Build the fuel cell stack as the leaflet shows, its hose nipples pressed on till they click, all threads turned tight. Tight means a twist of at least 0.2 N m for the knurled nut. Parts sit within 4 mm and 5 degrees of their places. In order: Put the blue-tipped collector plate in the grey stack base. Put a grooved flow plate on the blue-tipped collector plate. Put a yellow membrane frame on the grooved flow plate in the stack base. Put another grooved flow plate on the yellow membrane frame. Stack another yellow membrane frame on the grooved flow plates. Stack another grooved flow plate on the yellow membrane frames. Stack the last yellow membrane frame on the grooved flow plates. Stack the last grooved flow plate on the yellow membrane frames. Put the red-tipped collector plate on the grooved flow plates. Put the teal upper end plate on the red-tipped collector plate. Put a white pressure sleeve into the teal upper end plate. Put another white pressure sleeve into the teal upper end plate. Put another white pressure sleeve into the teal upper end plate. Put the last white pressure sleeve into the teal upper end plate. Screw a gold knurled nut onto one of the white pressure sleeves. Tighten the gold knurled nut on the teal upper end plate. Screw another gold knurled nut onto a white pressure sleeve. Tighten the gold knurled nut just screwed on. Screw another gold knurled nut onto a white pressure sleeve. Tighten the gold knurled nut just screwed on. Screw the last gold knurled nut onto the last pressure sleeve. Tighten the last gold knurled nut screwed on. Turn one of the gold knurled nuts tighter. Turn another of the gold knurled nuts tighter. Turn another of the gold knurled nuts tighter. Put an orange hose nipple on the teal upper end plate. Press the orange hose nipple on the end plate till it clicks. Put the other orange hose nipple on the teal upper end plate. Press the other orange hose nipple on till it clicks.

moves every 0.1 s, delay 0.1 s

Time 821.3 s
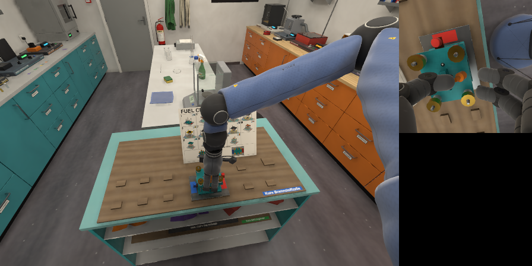C542 R513653347500600501489501401032t500473659i515527660m485527660e610526365 E496542

Rt500499500
hold
hold
hold
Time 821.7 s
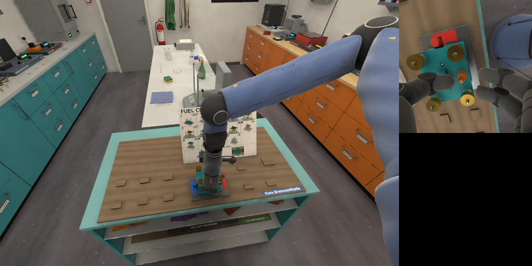C542 R513653347500600501489501401033t500472659i515527660m485527660e610526365 E496542

R499493499
R499486498
R498479494
R497477491e503483495
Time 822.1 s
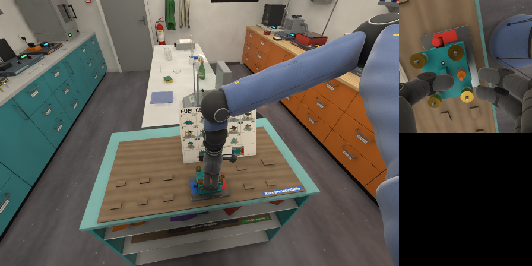C542 R513650346500600501489501401033t500472659i515527660m485527660e610524364 E496542

R496481491
R497488492
R498494495
hold
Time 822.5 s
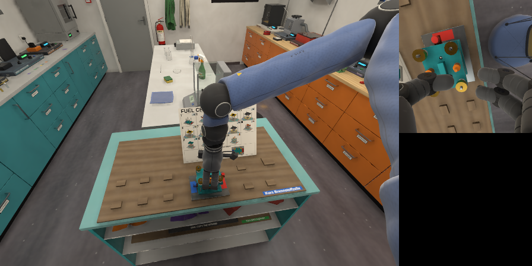C542 R512643343500600501489501401033t500472659i515527660m485527660e609517363 E496542

R499499499
hold
Rm500500501
Rt500494507i500505505m500504505
Rt500475518i500527518m500527518
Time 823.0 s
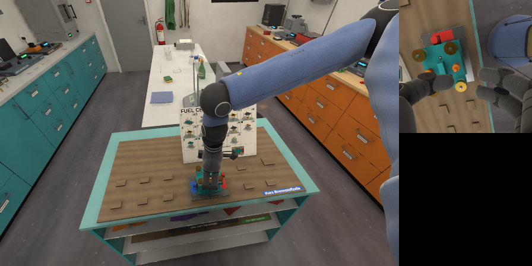C542 R512643343500600501489501401033t500471659i515527660m485527660e609517363 E496542

Rt500453519i500549519m500549519
Rt500451511i500555511m500555511
Rt500465502i500537501
hold
